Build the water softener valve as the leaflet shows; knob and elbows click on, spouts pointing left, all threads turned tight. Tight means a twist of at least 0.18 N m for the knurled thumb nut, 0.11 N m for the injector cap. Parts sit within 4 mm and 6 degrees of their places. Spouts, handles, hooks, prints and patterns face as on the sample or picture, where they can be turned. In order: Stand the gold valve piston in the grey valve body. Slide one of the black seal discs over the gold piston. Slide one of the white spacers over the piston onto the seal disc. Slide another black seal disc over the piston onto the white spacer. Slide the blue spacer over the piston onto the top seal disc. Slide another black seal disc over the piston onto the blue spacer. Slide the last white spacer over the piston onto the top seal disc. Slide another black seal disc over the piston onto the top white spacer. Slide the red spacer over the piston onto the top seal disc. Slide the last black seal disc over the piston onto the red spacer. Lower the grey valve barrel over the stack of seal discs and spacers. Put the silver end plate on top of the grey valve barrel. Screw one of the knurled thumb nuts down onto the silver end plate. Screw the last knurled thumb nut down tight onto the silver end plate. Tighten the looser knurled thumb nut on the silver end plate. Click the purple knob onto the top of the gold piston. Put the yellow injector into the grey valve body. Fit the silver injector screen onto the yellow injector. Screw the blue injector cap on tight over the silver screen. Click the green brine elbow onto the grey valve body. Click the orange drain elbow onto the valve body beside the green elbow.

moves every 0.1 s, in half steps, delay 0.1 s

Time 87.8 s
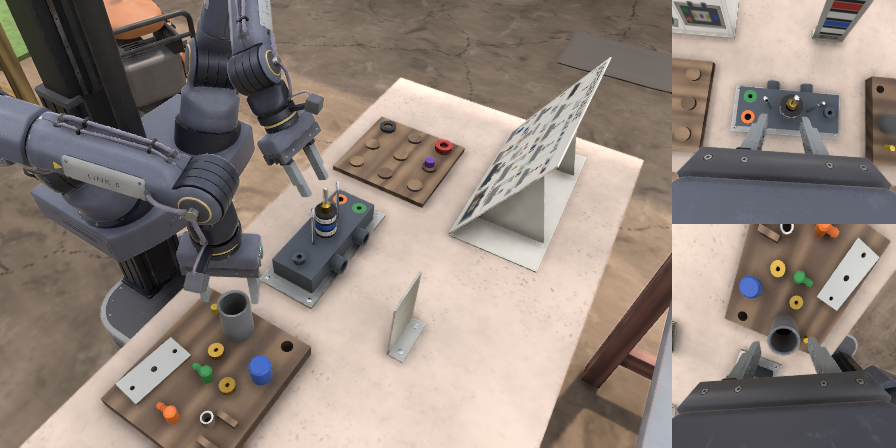C547 R460668368500600500400500504066e386593384 L493662432543586474448500415045e457576519

L555518593500492500500
L572520582500492500500
L583518570502492499500
L591518567502492499500
L592518564500492500500
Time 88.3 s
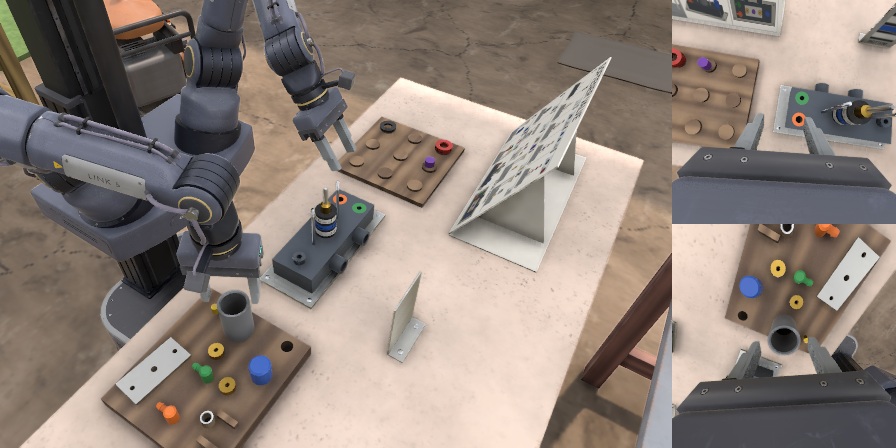C547 R461668368500600500400500504066e386593384 L512667454545586477454500411055e459576529

L589518564500492500500
L592520564500492500500
L592520564500492500500
L592518564500492500500
L588516562499492498500
